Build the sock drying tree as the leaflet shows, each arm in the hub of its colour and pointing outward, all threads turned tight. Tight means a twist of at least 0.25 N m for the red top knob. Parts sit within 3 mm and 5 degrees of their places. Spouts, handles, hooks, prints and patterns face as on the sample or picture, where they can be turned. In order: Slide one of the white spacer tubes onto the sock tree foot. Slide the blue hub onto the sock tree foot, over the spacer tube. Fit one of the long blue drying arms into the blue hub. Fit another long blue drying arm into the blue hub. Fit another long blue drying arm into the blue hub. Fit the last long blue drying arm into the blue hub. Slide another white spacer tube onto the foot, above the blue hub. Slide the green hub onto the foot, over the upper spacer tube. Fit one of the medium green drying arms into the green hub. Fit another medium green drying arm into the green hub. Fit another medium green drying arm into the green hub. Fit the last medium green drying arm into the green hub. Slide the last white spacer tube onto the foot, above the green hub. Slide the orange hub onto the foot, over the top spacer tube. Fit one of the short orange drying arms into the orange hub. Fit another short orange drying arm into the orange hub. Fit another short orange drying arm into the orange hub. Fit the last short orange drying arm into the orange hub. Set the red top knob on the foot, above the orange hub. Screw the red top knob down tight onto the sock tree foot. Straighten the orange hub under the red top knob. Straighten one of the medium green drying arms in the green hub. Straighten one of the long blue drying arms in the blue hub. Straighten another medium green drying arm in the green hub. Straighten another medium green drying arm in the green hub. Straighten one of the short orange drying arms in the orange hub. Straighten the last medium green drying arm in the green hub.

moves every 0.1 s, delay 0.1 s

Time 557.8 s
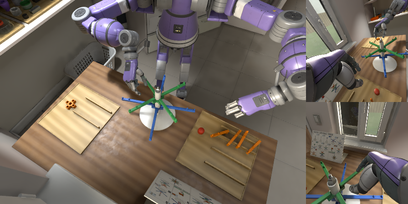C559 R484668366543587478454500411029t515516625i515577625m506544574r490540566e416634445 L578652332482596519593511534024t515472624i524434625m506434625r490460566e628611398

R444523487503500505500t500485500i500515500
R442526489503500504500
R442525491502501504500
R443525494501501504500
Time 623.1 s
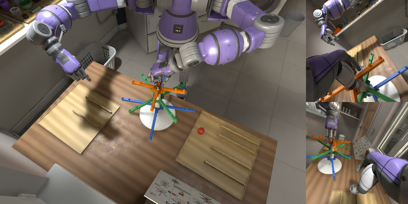C559 R425652374525596508563490423029t515516625i515577625m506543574r490540566e411623456 L507661373496600497597503476024t515473624i524433625m506435625r490459562e601606387

L501493504
L501486509
L501481516
L502477527e505479506
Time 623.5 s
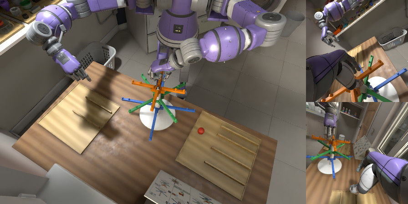C559 R425652374525596508563490423029t515516625i515577625m506543574r490540566e411623456 L507657376496600497597503476025t515473624i524433625m506433625r490460566e602605387

L502477537e507475508
L501484547e506477508
L501494553501500499500e502479507
L502510552e496483506
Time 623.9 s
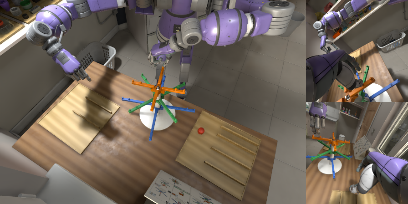C559 R425652374525596508563490423029t515516625i515577625m506543574r490540566e411623456 L507650392496600496597503476025t515473624i524433625m506433625r490460566e605596390

L503526546502499499500e493489502
L503539536e489495498
L505551525502499499500
L508556514
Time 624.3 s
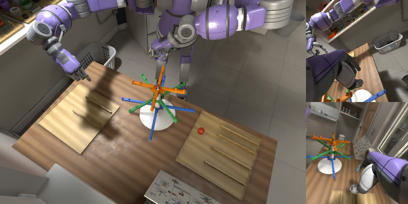C559 R425652374525596508563490423029t515516625i515577625m506543574r490540566e411623456 L508662409498600498597502477025t515473624i524433625m506433625r490460566e602590391

L510557505501500499500
L512557498501500499500
L512552493
L511544491500499499500e504531495
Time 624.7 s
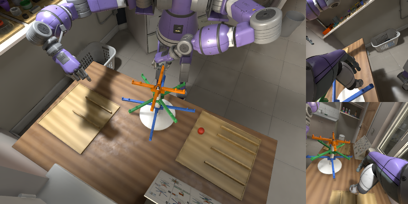C559 R425652374525596508563490423029t515516625i515577625m506543574r490540566e411623456 L512685411499600500597501477025t515473624i524433625m506433625r490460566e599601387

L508536491e502524497
L504526495e501518498
L502519498
L501512499
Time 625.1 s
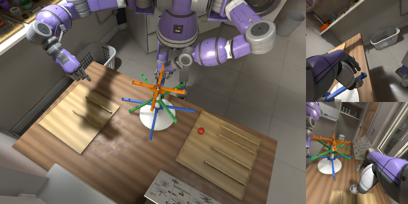C559 R425651374525596508563490423029t515516625i515577625m506543574r490540566e411623456 L515698408500600500598500478025t515473624i524433625m506433625r490460566e600612385

L500508499
L501503499
L503501500
L504500499
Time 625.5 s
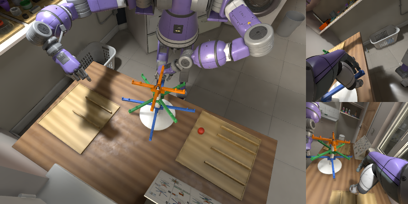C559 R425652374525596508563490423029t515516625i515577625m506543574r490540566e411623456 L515701408500600500598500478025t515473624i524433625m506433625r490460566e600615385

L503500499
L502500499
L502500500
L503500500
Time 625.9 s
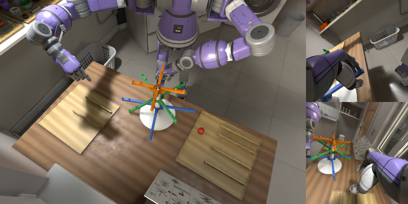C559 R425652374525596508563490423029t515516625i515577625m506543574r490540566e411623456 L516701408500600500598500478025t515473624i524433625m506433625r490460566e601615386

L503500499
L502500499
L502500499
hold
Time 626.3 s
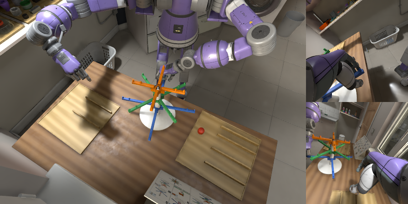C559 R425652374525596508563490423029t515516625i515577625m506543574r490540566e411623456 L517701408500600500598500478025t515473624i524433625m506433625r490460566e602615386

hold
hold
L499499500t500507500i499493500m500494500
L498497500t500512500i499488500m500488500
L498492501t500512500i500489500
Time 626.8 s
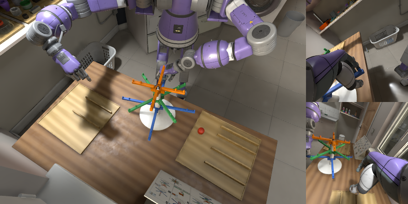C559 R425652374525596508563490423029t515516625i515577625m506543574r490540566e411623456 L517701408500600500598500478031t515476624i524430625m507430625r490460566e602614386

L500486500500499500500m500493500
L507479497500498500500
L515474494500497500500
L524473491500497500500e532479513
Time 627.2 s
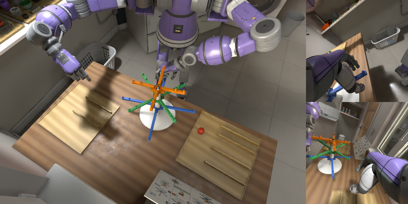C559 R425652374525596508563490423029t515516625i515577625m506543574r490540566e411623456 L519694407500600499598500480050t515486624i524421625m507421625r490460566e604610387

L528476489500498500500e538486516
L525483490e534496515
L518489493501500500500e526503512
L509495497e514505506
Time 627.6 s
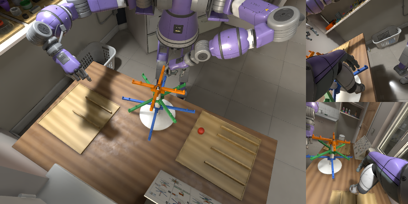C559 R425651374525596508563490423029t515516625i515577625m506543574r490540566e411623456 L530685403499600500598500482050t515486624i524421625m507421625r490460566e620605394

Le505503502
hold
hold
hold
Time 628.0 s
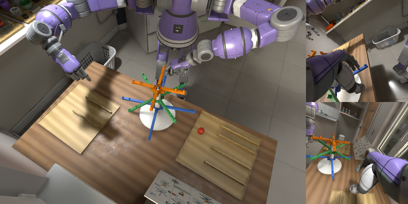C559 R425651374525596508563490423029t515516625i515577625m506543574r490540566e411623457 L531685403499600500598501482050t515486624i524421625m507421625r490460566e621605395

hold
Li500498501m500501500
Lt500506501i498492502m499510497
Lt500515501i495483501m498528479
Lt500522500i493479499m499534460
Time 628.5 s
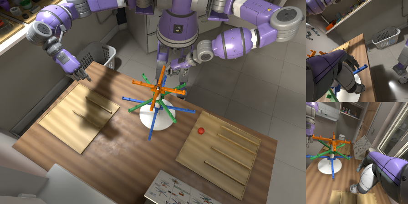C559 R425652374525596508563490423029t515516625i515577625m506543574r490540566e411623456 L531685403500600500598500482054t515492625i522412627m505433619r490460566e621605395

Lt500520498i494482497m501522460
Li496490497m501509474
Lm501501488
Lm500501494
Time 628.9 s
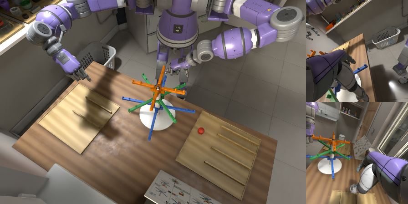C559 R425652374525596508563490423029t515516625i515577625m506543574r490540566e411623456 L531685403500600500598500482070t515511623i516396624m506456580r490460566e621605395

Lm500500496
hold
hold
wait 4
L503494496t500491501i499505500
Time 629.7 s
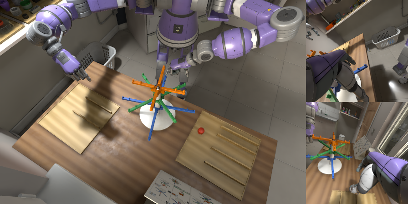C559 R425652374525596508563490423029t515516625i515577625m506543574r490540566e411623456 L531685403500600500598500482070t515512623i516398625m506456575r490460566e621605395

L506488491500498500500t500485501i499511500
L511478482500496500500t500485501i500510500
L516473475500494500500t500488500i500506499
L521469466500492500500t500488500i500507499
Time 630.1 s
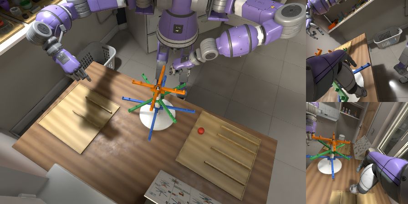C559 R425652374525596508563490423029t515516625i515577625m506543574r490540566e411623456 L534679398500600500599500486049t515497624i515410626m506456575r490460566e625604397

L524472460500490500500t500494500i500511500
L527481455500489500500t500495500e519499516
L528493452500489500500t500497500i500505500
L528507450500489499500t500493500i500505500m500500499
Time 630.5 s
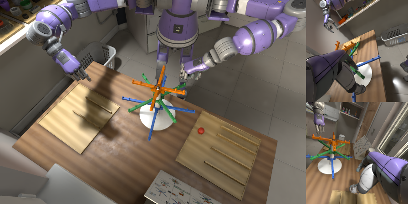C559 R425652374525596508563490423029t515516625i515577625m506543574r490540566e411623456 L546669379499600500600501502035t515488624i515420626m506456575r490460566e636603407

L526519452500489499500t499500500i500501500
L524529454500489499500t500498500i500504500
L522536456499489500500t500501500i500498500e495516493
L519541458499490500500m500500501
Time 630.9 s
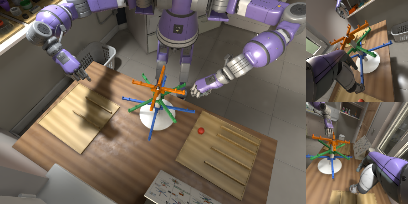C559 R425652374525596508563490423029t515516625i515577625m506543574r490540566e411623456 L556677363500600501599500515031t515486624i515423626m506457574r490460566e637608406

L517544459499491500500
L516546461499491500500
L515545462499491500500
L512541465499492500500e483524488
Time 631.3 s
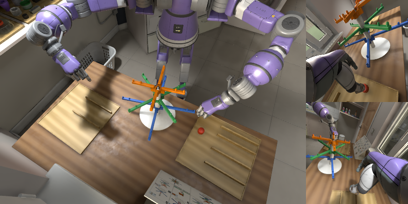C559 R425652374525596508563490423029t515516625i515577625m506543574r490540566e411623457 L564695346499600500596501528032t515486624i515421626m506457575r490460566e633618402

L509536469499493500500
L506525477499494499500
L504517484
L501507492499498500500
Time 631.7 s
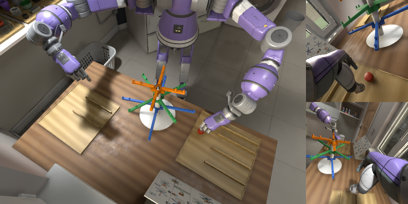C559 R425652374525596508563490423029t515516625i515577625m506543574r490540566e411623456 L568708335500600500593500537032t515486624i515421626m506457575r490460566e627627398

hold
L500500500
hold
L500501501
L497504503
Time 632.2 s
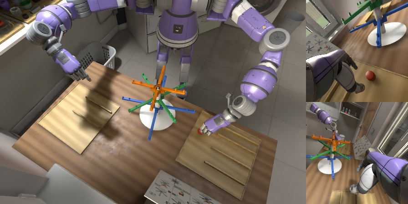C559 R425652374525596508563490423029t515516625i515577625m506543574r490540566e411623456 L568710334500600499593500538032t515486624i515421626m506457575r490460566e626629397

L493509506
L490517509
L490523511
L493525508
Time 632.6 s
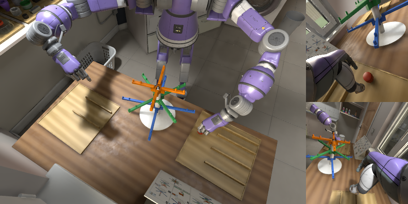C559 R425652374525596508563490423029t515516625i515577625m506543574r490540566e411623456 L566713336500600499593500538032t515486624i515421626m506457575r490460566e625630397

L496523504
L499517501e494509498
L500510500
L500504499
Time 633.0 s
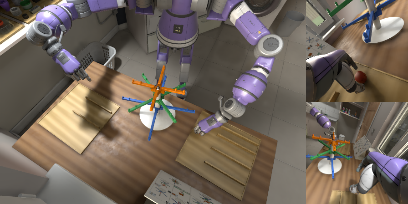C559 R425652374525596508563490423029t515516625i515577625m506543574r490540566e411623456 L564722338500600500593500538032t515486624i515421626m506457575r490460566e623635396

L500501500
hold
Lt500497500i500503500
Lt500495500i500505500
Lt500495500i500505500
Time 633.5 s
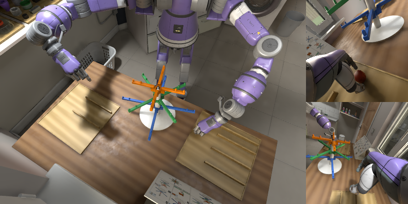C559 R425652374525596508563490423029t515516625i515577625m506543574r490540566e411623456 L564723338500600499593500538032t515485624i515421626m506457575r490460566e622636396

Lt500495500i500505500
Lt500496500i500506500
Lt500496500i500506500
Lt500496500i500506500
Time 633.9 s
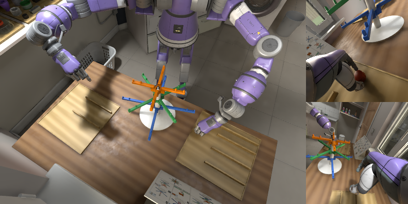C559 R425652374525596508563490423029t515516625i515577625m506543574r490540566e411623456 L564723338500600499593500538022t515479625i515427626m506457575r490460566e622636396

Lt500496500i500506500
Lt500499500i500501500
Lt500495499i500506499m500500499
Lt501489498i501511497m500500497r500500497
Lt501485496i502515495
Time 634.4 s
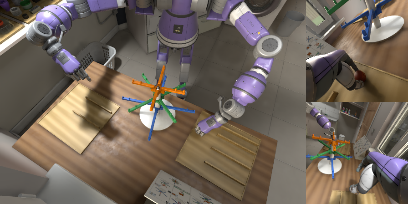C559 R425652374525596508563490423029t515516625i515577625m506543574r490540566e411623456 L564723338500600499593500538018t515477625i515432626m506457574r490460566e622636396

Li502514496m500500497r500500497
Lt501484496i502515496m500500497r500500497
Lm500500497
Lm500500497r500500497
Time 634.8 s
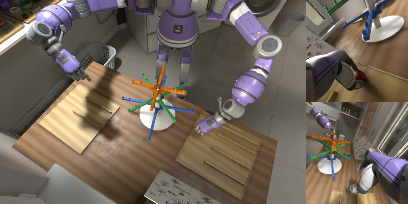C559 R425652374525596508563490423029t515516625i515577625m506543574r490540566e411623456 L564723338500600499593500538016t515476624i516433625m506456570r490459562e622636396

hold
L500499500m500500497r500499497
L500496500
L500490500m500500497r500499498
L498481500
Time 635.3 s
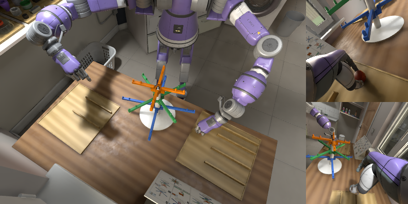C559 R425652374525596508563490423029t515516625i515577625m506543574r490540566e411623456 L564723338500600499593500538016t515476624i515433625m506456566r490459558e622635396

L495471500m500499498r500499498
L488461501
L482453501e500466496
L475448502e494462494
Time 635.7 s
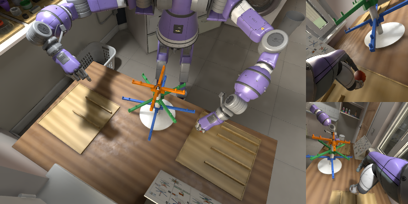C559 R425652374525596508563490423029t515516625i515577625m506543574r490540566e411623456 L561709338500600499592501538017t515476624i515433625m506455564r490458556e624625396

L469445503e490462494
L465445504e486464494
L463448506e484466495
L460449508500499500500e480466495
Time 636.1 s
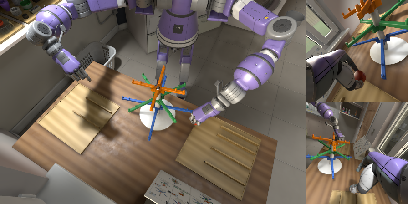C559 R425652374525596508563490423029t515516625i515577625m506543574r490540566e411623456 L550690339500600499593500538017t515476624i515433625m506455564r490457556e621613394

L459452511500498500500e477463497
L458454514500496500500e473460499
L456455519501493501500e471457502
L455460525501490501500e471457507
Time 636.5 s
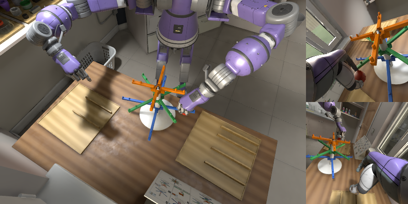C559 R425652374525596508563490423029t515516625i515577625m506543574r490540566e411623456 L531668343500600499591500542017t515476624i515433625m506455564r490457556e609593392

L457465530500487500500e470462508
L460474536500483500500e472468509
L463479539500480500500e472473509
L472491534500482501500e476484505
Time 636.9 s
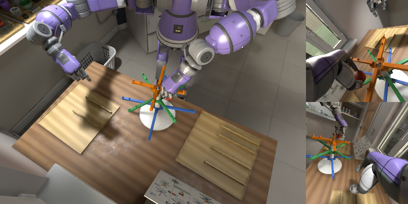C559 R425652374525596508563490423029t515516625i515577625m506543574r490540566e411623456 L515655354500600499583500556017t515476624i515433625m506455564r490457556e600581395

L480498526500485501500e479489504
L489503516501490501500
L495506508
hold
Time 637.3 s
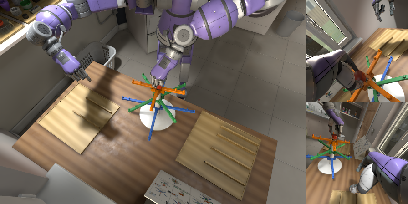C559 R425652374525596508563490423029t515516625i515577625m506543574r490540566e411623456 L506654365500600499569501572017t515476624i515433625m506455564r490457556e591576396

hold
hold
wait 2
L500501500
L500501500500499499500
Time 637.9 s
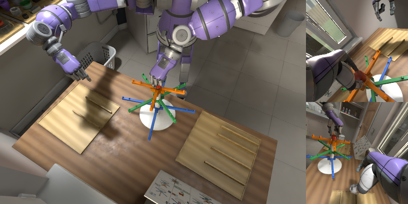C559 R425652374525596508563490423029t515516625i515577625m506543574r490540566e411623456 L505654365500600500568500573017t515476624i515433625m506455564r490457556e590576396

L500502500
L500502499
L500504499
L500504500
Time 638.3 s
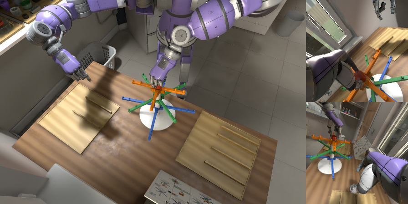C559 R425652374525596508563490423029t515516625i515577625m506543574r490540566e411623456 L505655365501600500568500574017t515476624i515433625m506455564r490457556e590576396

L500504500500501500500
L500504500500502500500
L500503500500506500500
L500502500499511500500
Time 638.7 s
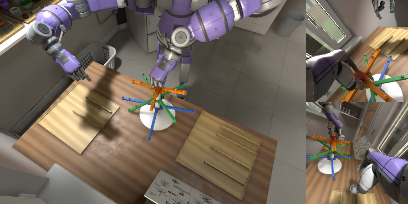C559 R425652374525596508563490423029t515516625i515577625m506543574r490540566e411623456 L505657365501600500569500573017t515476624i515433625m506455564r490457556e590577395

L500503500500515500500
L500504500500516500500
L500504500500517500500
L500504500500517500500e508513494
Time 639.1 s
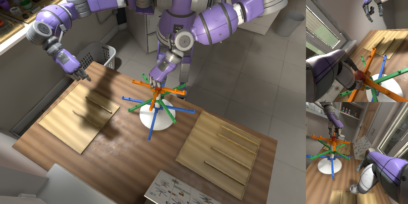C559 R425652374525596508563490423029t515516625i515577625m506543574r490540566e411623456 L505657365500600499581500559017t515476624i515433625m506455564r490457556e593580394

L500505500501517500500e508516493
L500505500500517500500e507519492
L500504499500514500500e505517493
L500500500500510500500
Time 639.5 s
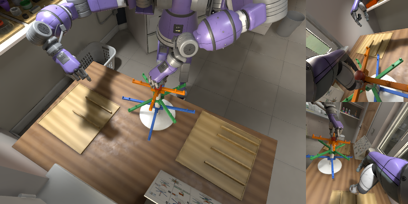C559 R425652374525596508563490423029t515516625i515577625m506543574r490540566e411623456 L505658365500600499592500538017t515476624i515433625m506455564r490457556e596586391

hold
L500501500500502500500
hold
hold
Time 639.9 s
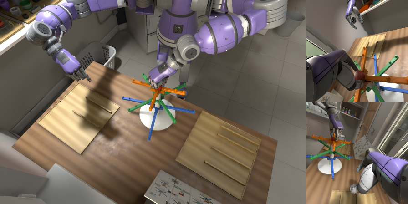C559 R425652374525596508563490423029t515516625i515577625m506543574r490540566e411623456 L505658365500600499595500530017t515476624i515433625m506455564r490457556e597589390

Lt501488497i501511497m500500499
Lt500496499i500504499
Lt500501500i500499500m500500501
Lt500501500m500500501
Lt500502500i500498500
Lt500502500i500498500
Lt500504500i500496500
Lt500503500i500496500m500500501r500500501
Lt500501500m500501505r500501505
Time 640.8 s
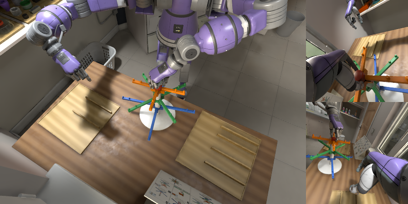C559 R425652374525596508563490423029t515516625i515577625m506543574r490540566e411623456 L505659365500600499596500529023t515480624i515428626m506455564r490457556e597590390

Lm500500506
L499499500500499500500m500500506r500501505
L499494500500493500500m500500505r500501505
L500489500500486500500m500500502r500501505
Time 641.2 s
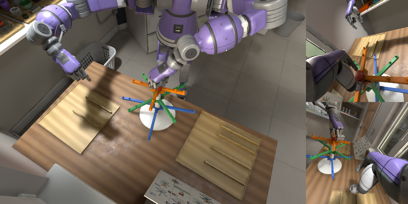C559 R425652374525596508563490423029t515516625i515577625m506543574r490540566e411623456 L505658365500600499595500531024t515480624i515426626m506456570r490459561e597589390

L500490501500475500500m500500502
L500496501500467500500m500500502e482470514
L500500501501461500500e483486506
L500501500501453500500e476496501
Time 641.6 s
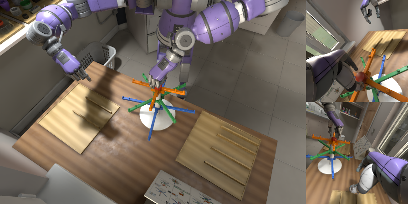C559 R425652374525596508563490423029t515516625i515577625m506543574r490540566e411623456 L505655365501600499577500563024t515480624i515426626m506456573r490460566e593579395

L500499499500447500500e468500499
L499500500499445500500
L499500501500444501500
L500500501500443500500
